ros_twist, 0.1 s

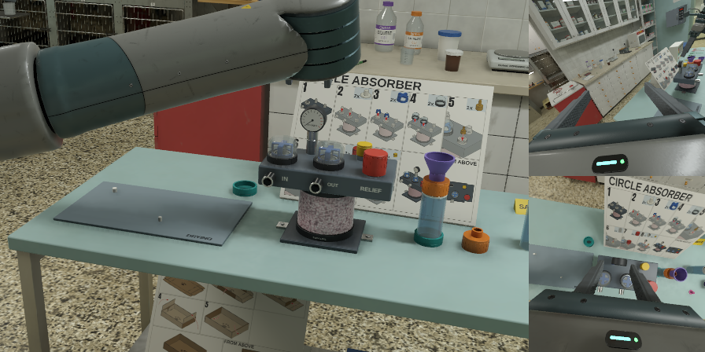R 723 -431 306, 37 5 -93, 15 -99 0, 62. L 602 182 443, 83 -52 -20, -55 -82 -17, 128. Base. Camera -390 -825 575, 85 37 -37, 41 -91 3

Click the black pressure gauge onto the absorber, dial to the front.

right_twist: {linear: {x: -0.066, y: 0.016, z: 0.142}, angular: {x: 0.00, y: 0.00, z: 0.00}}
right_gripper: {position: 0.062}
left_twist: {linear: {x: -0.003, y: 0.002, z: 0.001}, angular: {x: 0.00, y: 0.00, z: 0.00}}
left_gripper: {position: 0.128}
cmd_vel: {linear: {x: 0.000, y: 0.000}, angular: {z: 0.00}}
